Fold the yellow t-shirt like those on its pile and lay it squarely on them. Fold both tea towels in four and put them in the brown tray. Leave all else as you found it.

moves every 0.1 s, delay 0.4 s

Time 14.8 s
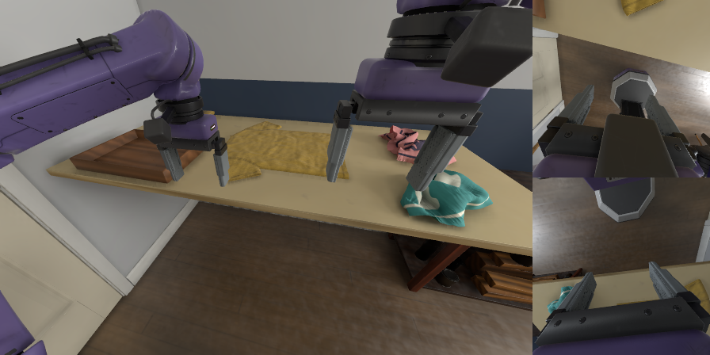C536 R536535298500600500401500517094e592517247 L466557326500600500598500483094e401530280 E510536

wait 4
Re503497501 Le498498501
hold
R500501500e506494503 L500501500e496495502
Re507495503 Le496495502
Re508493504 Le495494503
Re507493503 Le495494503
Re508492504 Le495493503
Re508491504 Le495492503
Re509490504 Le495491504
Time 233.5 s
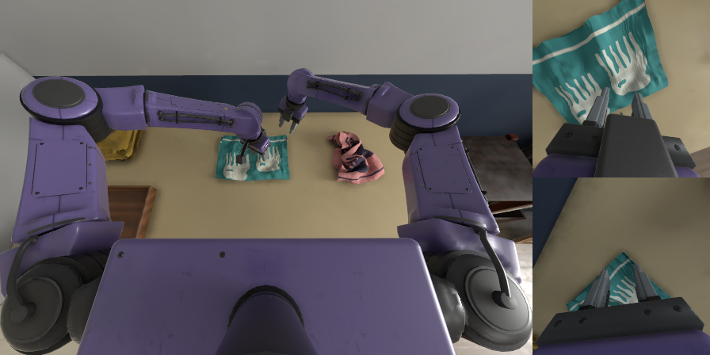C566 R522651375490599502585510448042e578572312 L498649339511599510586496448042e422559310 E500566

R497510498501478499500 L532513485496478505500e543507501
R497510498501479499500 L532513484496479505500e544509499
R497508498501480498500 L530512485496480505500e540510497
R499506498501486498500 L521508489497486504500
R499503499500493499500
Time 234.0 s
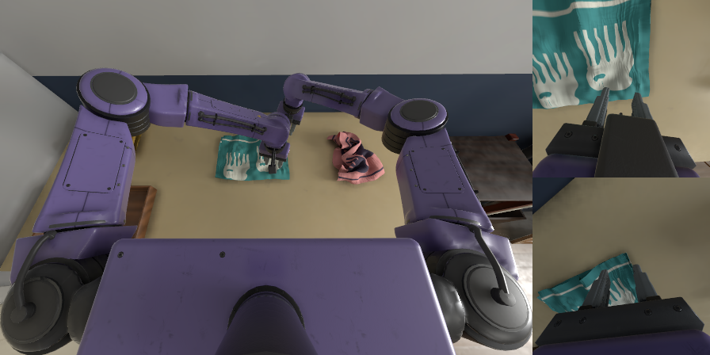C566 R521655374492600501597508475042e576574312 L510654334501600506597500475042e438559312 E500566

hold
hold
hold
L500500500
hold
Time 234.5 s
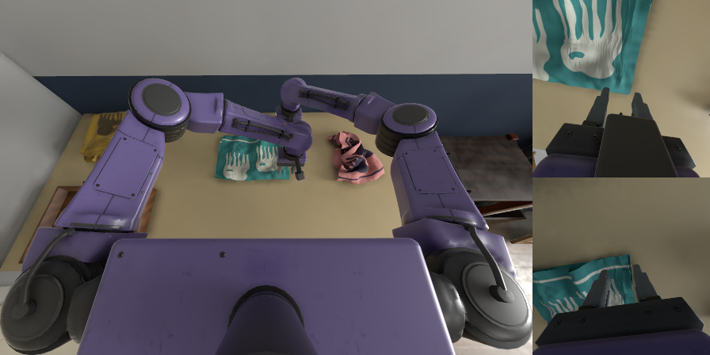C566 R520658374494600500600506500042e574577312 L520658329493600500600507500042e452563312 E500566

R500509500 L500509499
R499525500 L499525499
R498535500 L499535499
R499531500 L499532500e505520500
R499519500 L499519500e502513500
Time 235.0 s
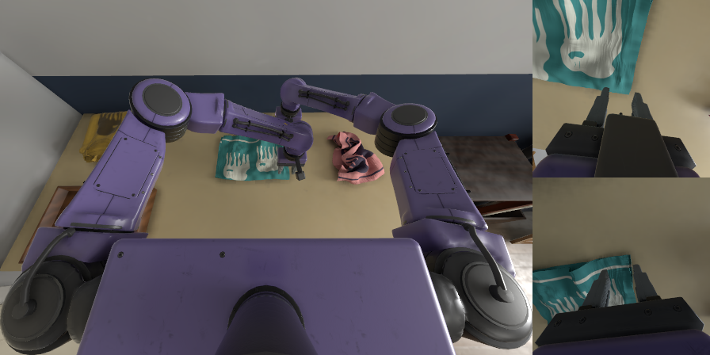C566 R520658374494600500600506500042e574577312 L521658329494600500600506500042e453563312 E500566

R498508500 L497508499e498506501
R496502499501500500494 L496502499501500500494
R496502500 L495503500500500500500
R496502500500500500494 L494502500500500500494
R495502500 L493502500
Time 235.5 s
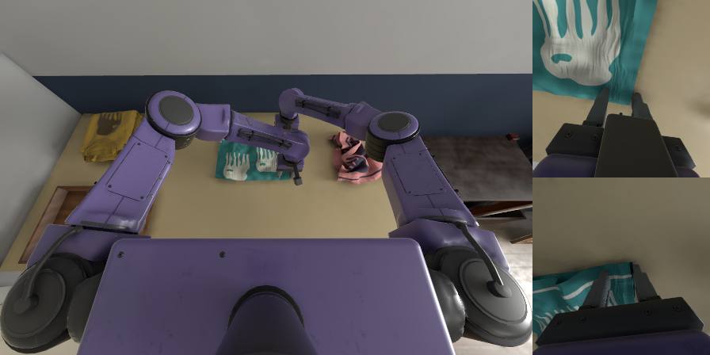C566 R520668374494600500600506500042e570582312 L520668328494600500600506500042e455569311 E500566

R495502500499500500494 L493502500500500501494
R494502500 L493502501
R495502500500500500494 L495502501500500501494
R495502500 L494502501
R496502500500500500494 L495502500500500500494
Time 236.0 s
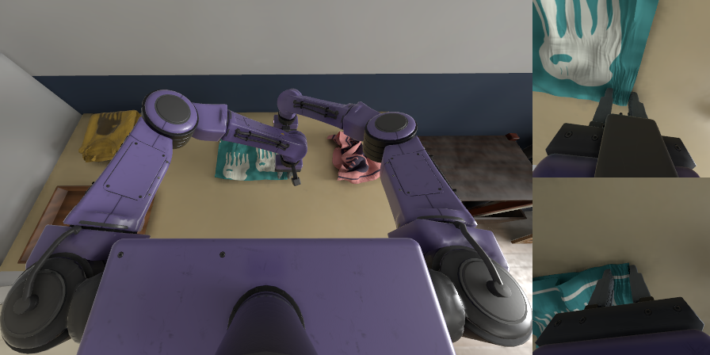C566 R518668374494600500600506500030e569582312 L519668328495600500600505500030e453568312 E500566

R495502500 L494502500
R495502500 L495502500499500500500
hold
hold
hold
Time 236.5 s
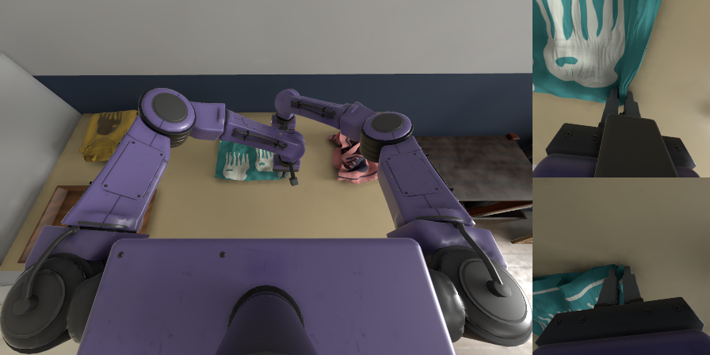C566 R516669374494600500600506500013e567583313 L517668329494600501600506500014e452568312 E500566

R500502500500500501494 L498502500500500500493
R500502500500500501494 L498502500500500500493
R500502500500500500500 L499502500500500500494
L500502500500500500494
L500502501500500500495
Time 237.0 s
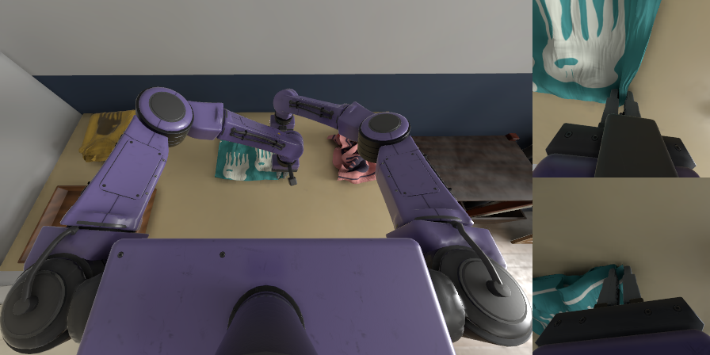C566 R515669374494600500600506500012e566583313 L516668329494600500600506500014e451567312 E500566

R500502500499500500490
hold
hold
hold
hold
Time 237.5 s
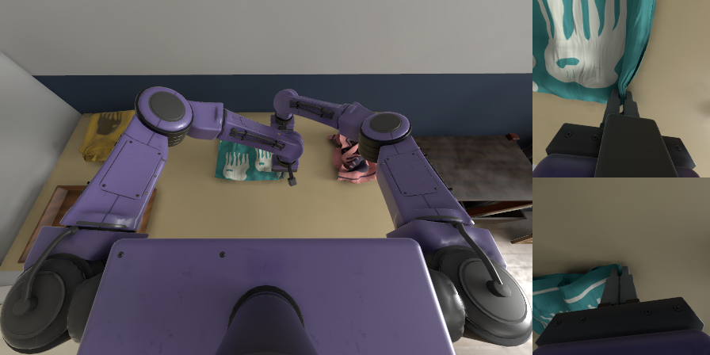C566 R515668374494600501600506500005e567583313 L516668329494600501600506500011e451567312 E500566

R500496500 L499497500
R498487500 L497487500e494492501
R495476500e505489501 L494477500e489485502
R491468499 L491468500e485480501
R491471499 L491471498
R494481499 L494481499
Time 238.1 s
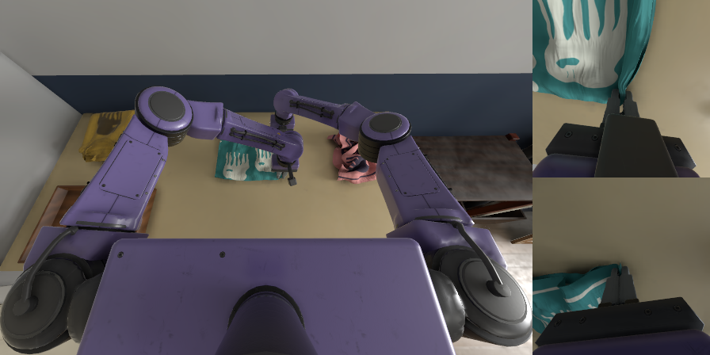C566 R515668374494600500600506500005e566583312 L516668328494600501600506500011e451567312 E500566

hold
R500499500500500500500
hold
L500500500
hold
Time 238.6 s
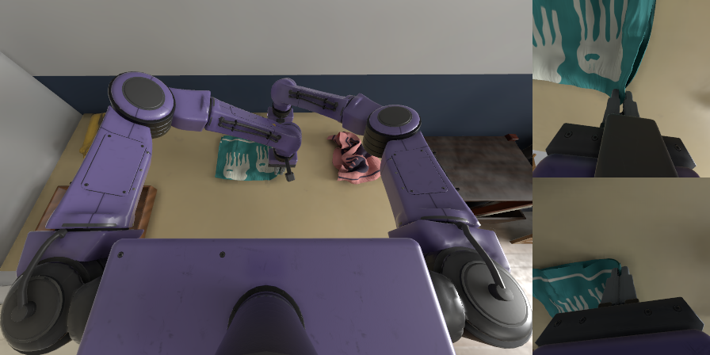C566 R512658374494600500600506500005e568578313 L513658328494600501600506500011e446560313 E500566

hold
R492490500500500499500 L493490500
R485481500 L485481501499500499500
R479472499500500498500 L479472501
R477471498500500498500 L476472500499500498500e471482497
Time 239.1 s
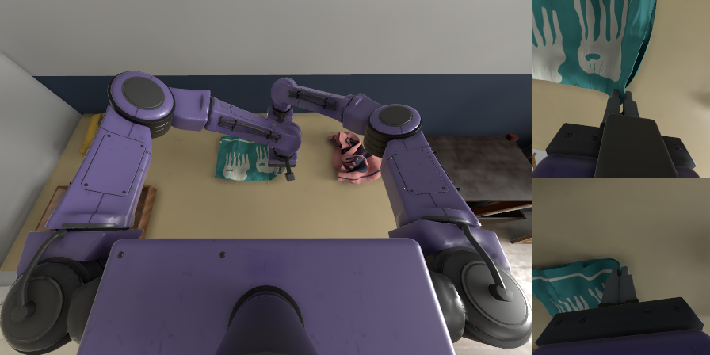C566 R512658373494600500600506500005e568578313 L513658328494600500600506500011e446560312 E500566

R477475498500500498500 L476475499e471484496
R477479500500500498500 L476479500500500499500e470487495
R476483500500500498500 L476482500500500499500
R474483501500500498500 L474484500
R464485500500500498500 L464486500500499498500
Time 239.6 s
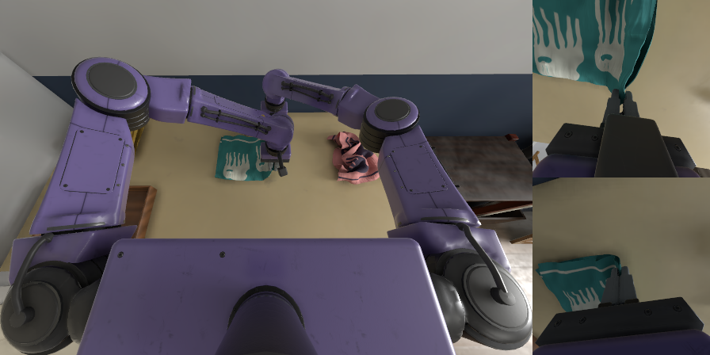C566 R506649373496600500600504500005e564574314 L506649328496600500600504500011e439554312 E500566

R458488500500500497500 L457489499500500497500e456494487
R465493499 L465493500e462498489
L480497499499500499500
R495499500 L495499500
hold
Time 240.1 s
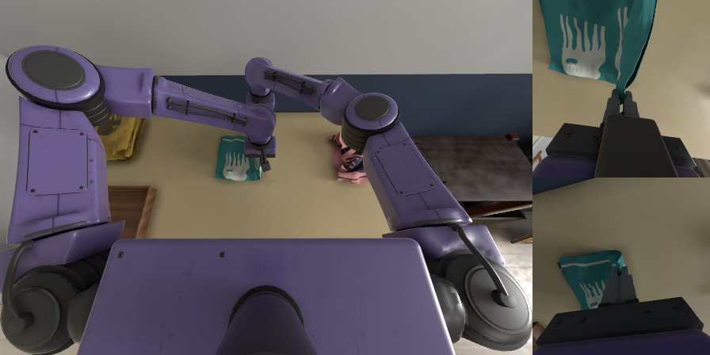C566 R493642373498600500600502500005e552571313 L494642328498600500600502500011e425548308 E500566

hold
hold
hold
R498500500 L498500500
R499500500 L498500500
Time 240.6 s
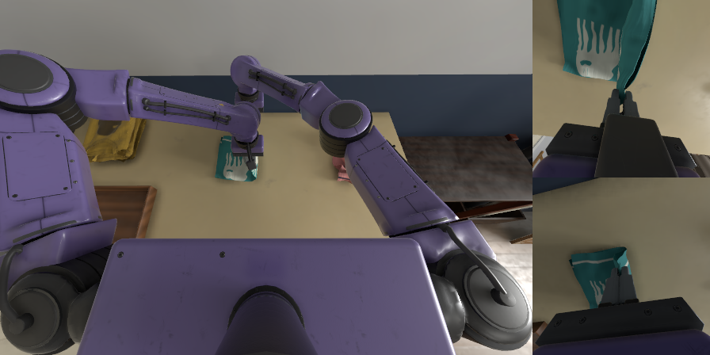C566 R486641373500600500600500501005e540573310 L487641328500600500600500500011e415548306 E500566

hold
R499500499
hold
hold
hold
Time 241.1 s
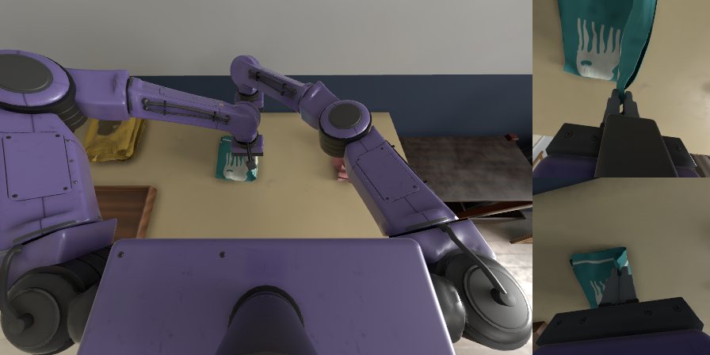C566 R486641373500600500600500501005e540573310 L487641328500600500600500500011e416548306 E500566

hold
R501500500
R501500500 B500500501
R502500500 L501500500 B500500502
B500500504
